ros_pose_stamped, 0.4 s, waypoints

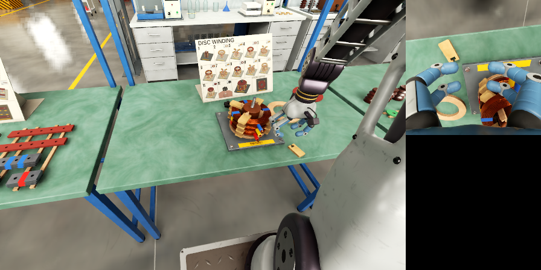R 666 -199 940, 0 1 -100, 9 100 1, 45, tips 19 -30 131, 18 31 130, -18 31 130, -18 -30 130. Base. Camera 294 176 1374, 68 -12 -72, -17 -99 0
pose: {position: {x: 0.6656, y: -0.1992, z: 0.9399}, orientation: {x: 0.043, y: 0.999, z: 0.005, w: 0.002}}
gripper: {position: 0.0450}
thumb: {thumb_x: 0.0188, thumb_y: -0.0304, thumb_z: 0.1306}
index: {index_x: 0.0184, index_y: 0.0305, index_z: 0.1301}
middle: {middle_x: -0.0184, middle_y: 0.0306, middle_z: 0.1303}
ring: {ring_x: -0.0184, ring_y: -0.0302, ring_z: 0.1305}
base: {forward: 0.0000, left: 0.0000, turn_left: 0.000}

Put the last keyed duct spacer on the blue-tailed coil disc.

pose: {position: {x: 0.6424, y: -0.2605, z: 0.8722}, orientation: {x: -0.149, y: 0.989, z: 0.003, w: 0.000}}
thumb: {thumb_x: 0.0188, thumb_y: -0.0306, thumb_z: 0.1315}
index: {index_x: 0.0184, index_y: 0.0301, index_z: 0.1303}
middle: {middle_x: -0.0184, middle_y: 0.0302, middle_z: 0.1306}
ring: {ring_x: -0.0184, ring_y: -0.0298, ring_z: 0.1304}
base: {forward: 0.0000, left: -0.0002, turn_left: 0.000}
